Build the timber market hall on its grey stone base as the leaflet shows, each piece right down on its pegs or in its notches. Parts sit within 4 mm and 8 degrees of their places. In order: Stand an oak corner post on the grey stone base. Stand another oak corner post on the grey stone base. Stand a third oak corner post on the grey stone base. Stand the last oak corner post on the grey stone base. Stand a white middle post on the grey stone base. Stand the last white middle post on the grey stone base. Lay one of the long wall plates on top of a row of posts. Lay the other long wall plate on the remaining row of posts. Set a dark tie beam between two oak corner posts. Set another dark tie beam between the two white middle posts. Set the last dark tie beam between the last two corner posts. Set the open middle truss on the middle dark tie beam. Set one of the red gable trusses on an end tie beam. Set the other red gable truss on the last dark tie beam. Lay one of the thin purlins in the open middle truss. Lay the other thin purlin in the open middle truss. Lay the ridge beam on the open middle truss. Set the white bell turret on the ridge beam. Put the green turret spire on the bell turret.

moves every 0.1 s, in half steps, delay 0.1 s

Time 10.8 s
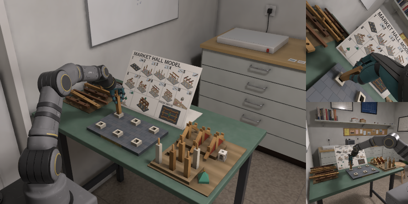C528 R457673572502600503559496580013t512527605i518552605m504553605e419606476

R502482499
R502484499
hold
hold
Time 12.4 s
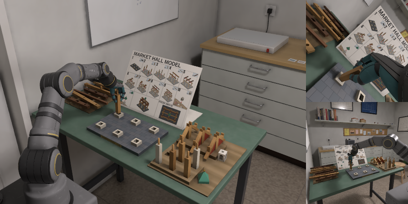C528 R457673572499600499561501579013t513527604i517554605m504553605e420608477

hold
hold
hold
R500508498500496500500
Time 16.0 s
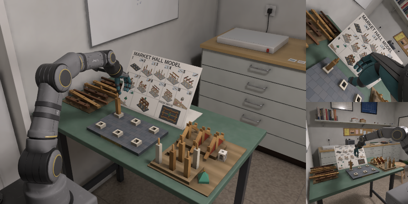C528 R467653556500600499559501581026t513520604i517559605m503559605e423594463

R578508371
R578508371500502500500
R578508371
R576508371500502500500
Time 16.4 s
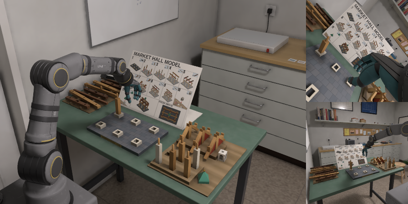C528 R479654536500600500560500580026t513520604i517559605m503559605e425587450

R576508373
R576508373500504500500
R578508373
R578508371
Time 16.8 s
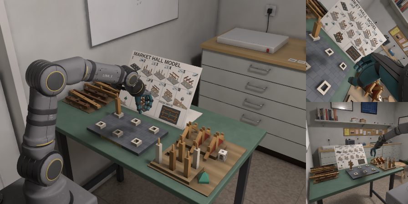C528 R491655516500600500560500580026t513520604i517559605m503559605e426584440

R578508371
R578510373500502500500
R578510373
R574510379
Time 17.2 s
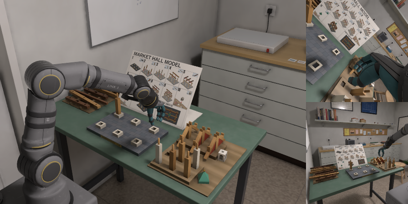C528 R503657496500600500562500579026t513520604i517559605m503559605e427584435

R567512389498502500500
R556516411
R539522436
R524520461
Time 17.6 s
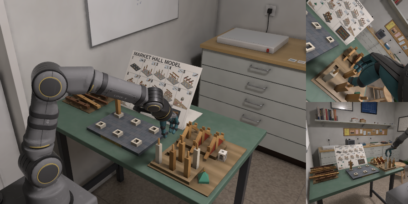C528 R514658478500600500562500578026t513520604i517559605m503559605e430584433

hold
R506506493
hold
hold
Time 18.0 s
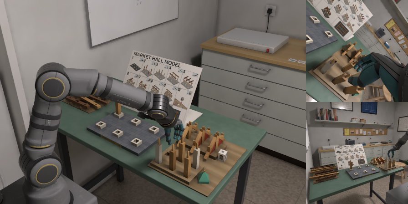C528 R517661473500600500563500578026t513520604i517559605m503559605e432585434

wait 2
R500500500
R500508500
R500522500
R500542502
R500560502e522510520
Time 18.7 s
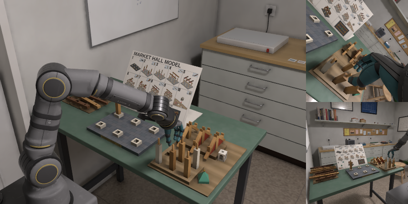C528 R517663473500600500563500578026t513520604i517559605m503559605e433585434

R500566502
R502562500
R500550500
R500536500
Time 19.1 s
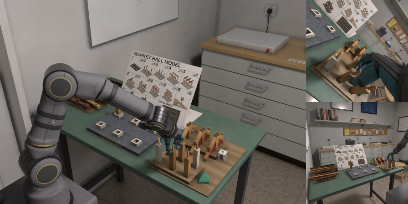C528 R517673474500600500563500578026t513520604i517559605m503559605e436586437

R500522500
hold
hold
hold
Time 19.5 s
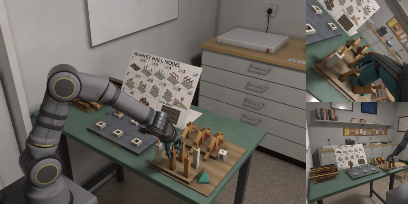C528 R516676474500600500563500578026t513520604i517559605m503559605e438587438

hold
hold
hold
R500500502
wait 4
R502500500t500504500i501497500m500495500
R502502500
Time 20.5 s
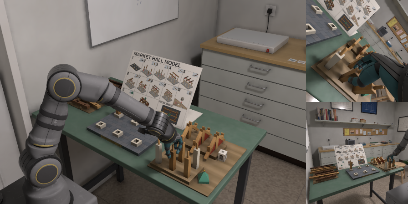C528 R516676474500600500563500578026t513520604i517559605m503559605e438587438

Rt500504500m500495500
Rt500504500i500497500m500495500
Rm500495500
Rt500504500i500497501m500495500
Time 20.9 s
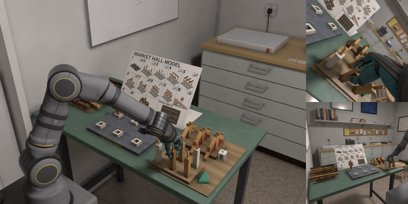C528 R517677474500600500563500578018t513524604i518555605m503553605e438587438

Rt500499500i500497501m501500500
R500498500i500496500
R500488500t500503499i500498499m500498499
R502474500t501508498i500497499m500496499
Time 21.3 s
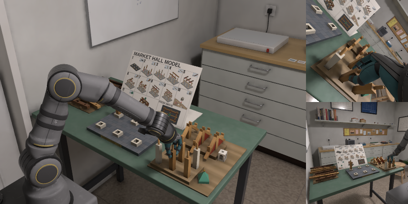C528 R516676474500600500563500578016t513523605i518553606m504552606e438587438

R502452500t501513497i499495498m500495498
R502432500t501513496i499494498m500495498
R502404500t501512497i499493498
R502380500
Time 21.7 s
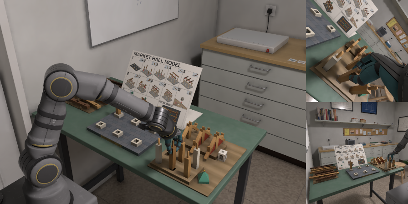C528 R517671474500600500563500578014t513525604i518552605m503551606e436586437

R500362502
R495356505500500502500t500511497
R481366518
R464386534
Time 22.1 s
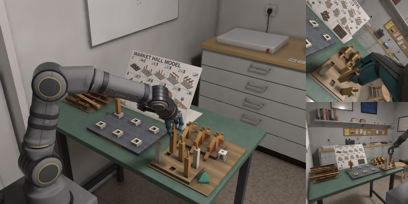C528 R516651474500600500562500578013t513526604i517552605m503551606e429584433

R440418559
R420450579
R404482593
R396508599
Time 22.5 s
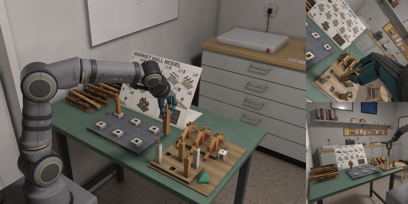C528 R509636482500600500563501578013t513526604i517552605m503551606e423582429

R393526603
R393538603
R395544603
R395548603
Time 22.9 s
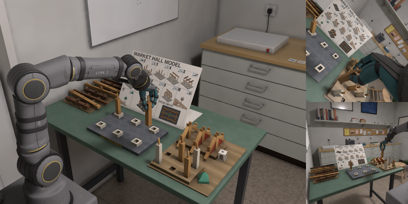C528 R494637495500600499563501578013t513526604i517552605m503551606e418582426

R395548603502500500500
R394550601
R394550601
R394550601
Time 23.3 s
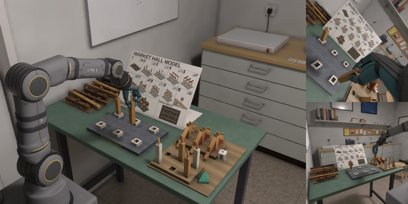C528 R476646513500600499563501578013t513526604i517552605m503551606e418582429

R396548601
R395548603
R393548603
R396548601
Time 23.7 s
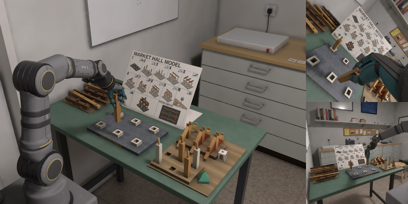C528 R459654529500600499563501578013t513526604i517552605m503551606e420583437

R402548593
R416546580
R438542558t499511497
R460534537
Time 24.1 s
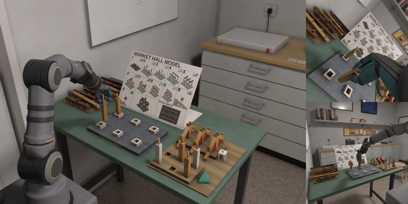C528 R444661544500600500563501578013t513526604i517552605m503551606e421587449

R481524520
R492514508
R497508503
hold
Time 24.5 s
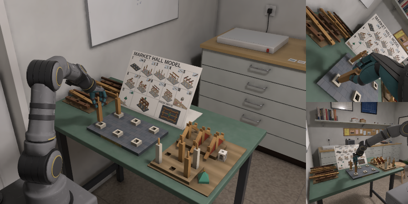C528 R438666549500600500563500578013t512525604i517552605m503551606e420589455

hold
R502500500500502500500
hold
hold
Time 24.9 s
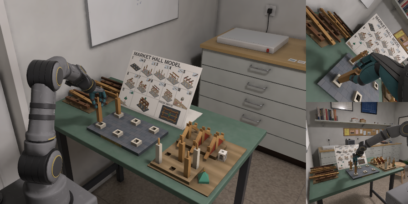C528 R438667550500600500563500578013t512525604i517552605m503551606e420589455

hold
R502498499
hold
hold
hold
R503498497
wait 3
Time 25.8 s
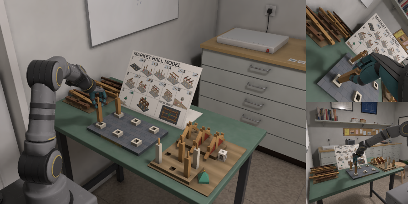C528 R438666549500600500563500577013t512525604i517552605m503551606e420589455

hold
R502504500500492500500
R504508501498486500500
R504514501
R502516500
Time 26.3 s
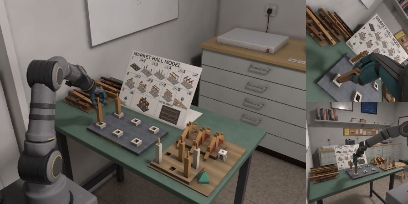C528 R438667549500600500561500579013t512525604i517552605m503551606e420589455

R500516500500496500500
R500516500
R502520499
R502524499
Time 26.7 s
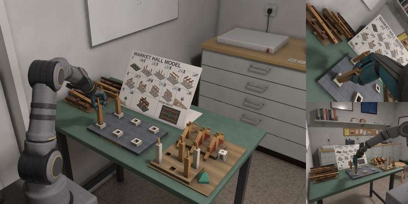C528 R438669550500600499558501581013t512525604i517552605m503551606e421590456

R502522499
R502518499
hold
hold
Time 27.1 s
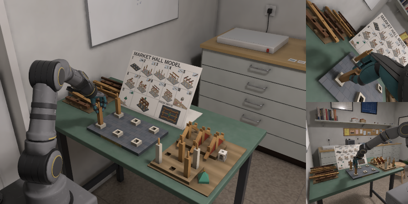C528 R438673549500600499558501581013t512525604i517552605m503551606e421590457

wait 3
R500500500
R500502500
hold
R502502500
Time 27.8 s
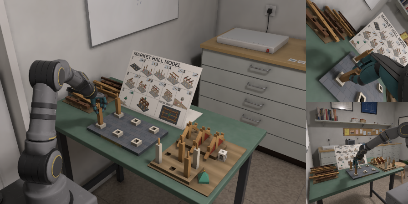C528 R438674549500600499558501581013t512525604i517552605m503551606e420590457

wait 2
Rt501506499i500497499m500497499
Rt500501500i500501500m500499500
R502500500t500499500m500501500
Rt500499500i500502500m500502500
Rt500498500i500502500m500503500
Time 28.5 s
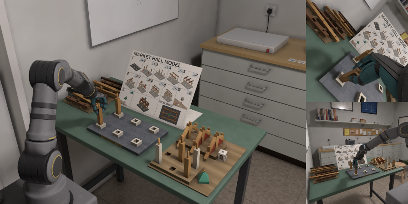C528 R438674550500600499558501581016t512524605i517553605m503552606e420590457

Rt500497500i500503500m500503500
Rt500495500i500505500m500507500
Rt501497500m500505500
hold
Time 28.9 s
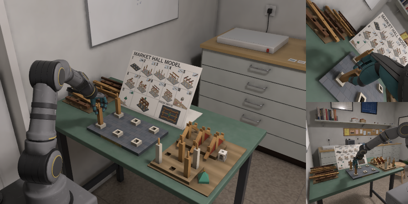C528 R438674550500600499558501581025t512520605i517557605m503557606e420591457

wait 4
R500498498
R500492498
R500482498
R502462499
R502438499
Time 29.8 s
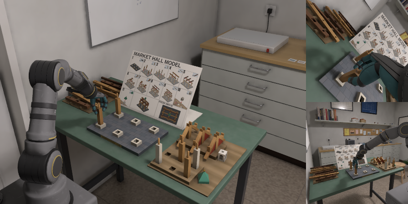C528 R438673550500600499558501581027t512519605i517559605m503559606e420590457

R507424496
R515422489
R537434476
R563454456
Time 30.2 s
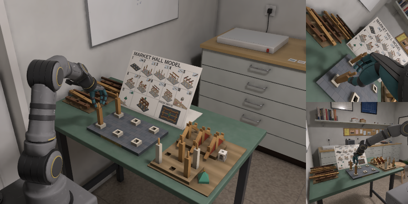C528 R439663549500600499558500581027t512519605i517559605m503559606e421588453

R591474436500502500500
R609490420
R619498413
R624500410500502500500
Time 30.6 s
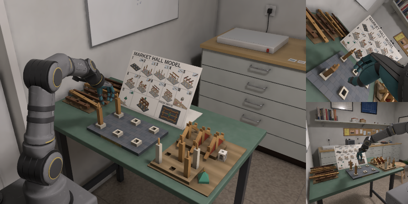C528 R448657543500600500558500581027t512519605i517559605m503559606e422585445

R626500410500504500500
R626500410
R626502410
R627502408500502500500
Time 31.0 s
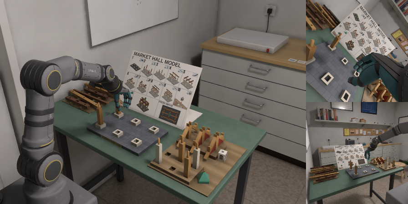C528 R470657527500600500559500580027t512519605i517559605m503559606e423584439

R627502408500502500500
R627502408
R627502408498502500500
R626502410498502500500
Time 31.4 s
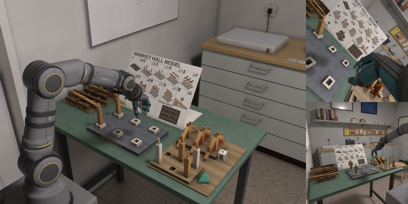C528 R489658513500600500560500580027t512519605i517559605m503559606e426584436

R626502410500504500500
R627502408
R619504413
R611506421
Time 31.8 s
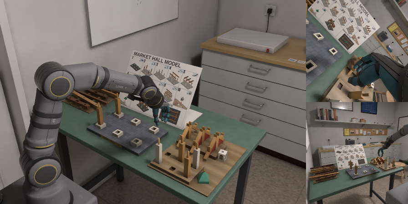C528 R509658499499600500562501579027t512519605i517559605m503559606e433585436

R591512434
R566518453
R540520471
hold
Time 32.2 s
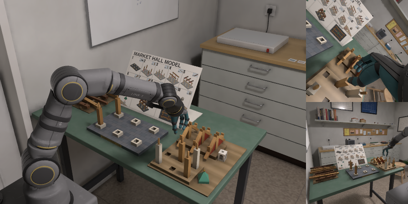C528 R524660488499600500562501579027t512519605i517559605m503559606e442589436

hold
R502502499
hold
hold
R500514500
